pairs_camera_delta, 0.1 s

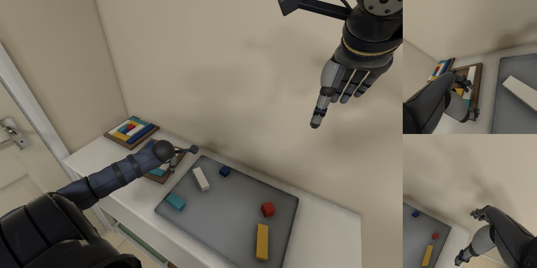R 232 -51 360, 0 77 63, 60 -50 62, 96, tips 15 -12 123, 21 106 124, 4 106 125, -13 107 122, -28 104 102. L -123 134 800, 0 76 65, 16 64 -75, 46, tips 15 -16 125, 24 -77 126, 6 -77 126, -10 -40 66, -21 -39 60. Base. Camera 1492, 0 -77 -63

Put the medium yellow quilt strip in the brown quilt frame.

R: position x=+0 y=+0 z=+0 | L: position x=+27 y=+14 z=-17 rotation rx=-0.5 ry=+7.5 rz=+5.9 grip=-1 thumb thumb_x=+0 thumb_y=+0 thumb_z=+0 index index_x=+0 index_y=+1 index_z=+0 ring ring_x=+0 ring_y=+0 ring_z=+0 little little_x=+0 little_y=+0 little_z=+0
